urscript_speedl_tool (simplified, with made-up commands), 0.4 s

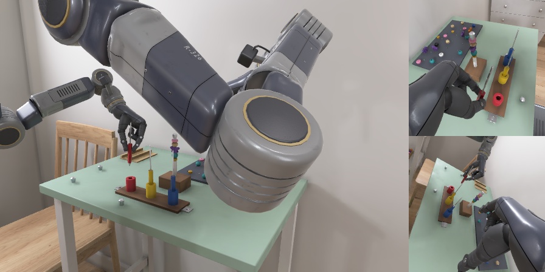R 61 149 626, -11 99 13, -63 -17 76, 72, tips 15 -12 123, 15 106 124, 6 44 74, -10 40 67, -21 39 59. L -215 269 855, -2 85 -52, -98 -12 -15, 1, tips 15 -35 124, 16 -56 125, 7 -45 63, -10 -43 56, -22 -42 50. Base. Camera 391, 1 26 97, 100 -2 0

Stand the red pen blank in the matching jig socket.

right: speedl(in_tool([0.000, 0.000, 0.000, 0.00, 0.00, 0.00]), a=5)
right: rq_move(64)
right: set_thumb([0.000, 0.000, 0.000])
right: set_index([0.000, 0.000, 0.000])
right: set_middle([0.000, 0.000, 0.000])
right: set_ring([0.000, 0.000, 0.000])
right: set_little([0.000, 0.000, 0.000])
left: speedl(in_tool([0.097, -0.008, 0.053, 0.00, 0.50, 0.41]), a=5)
left: rq_move(255)
left: set_thumb([0.000, 0.000, 0.000])
left: set_index([0.000, 0.000, 0.000])
left: set_middle([0.000, 0.000, 0.000])
left: set_ring([0.000, 0.000, 0.000])
left: set_little([0.000, 0.000, 0.000])
set_base([0.000, 0.000, 0.000])
